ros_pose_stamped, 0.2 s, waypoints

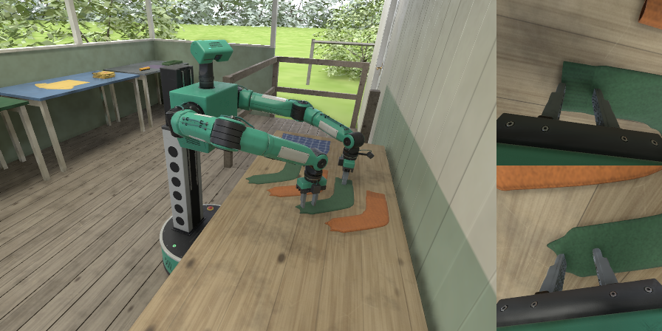R 660 -212 826, 0 1 -100, 74 67 0, 41. L 773 79 818, -1 0 -100, 12 -99 0, 40. Base. Camera 796 -1178 1493, -35 81 -47, 91 41 3
right_pose: {position: {x: 0.6604, y: -0.2118, z: 0.8259}, orientation: {x: -0.405, y: -0.914, z: -0.003, w: 0.003}}
right_gripper: {position: 0.0405}
left_pose: {position: {x: 0.7727, y: 0.0788, z: 0.8175}, orientation: {x: -0.998, y: -0.062, z: 0.004, w: 0.002}}
left_gripper: {position: 0.0403}
base: {forward: 0.0000, left: 0.0000, turn_left: 0.000}

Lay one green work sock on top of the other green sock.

right_pose: {position: {x: 0.6599, y: -0.2121, z: 0.8203}, orientation: {x: -0.409, y: -0.913, z: -0.004, w: 0.000}}
left_pose: {position: {x: 0.7718, y: 0.0794, z: 0.8126}, orientation: {x: -0.998, y: -0.060, z: 0.003, w: 0.000}}
base: {forward: 0.0001, left: -0.0003, turn_left: 0.000}
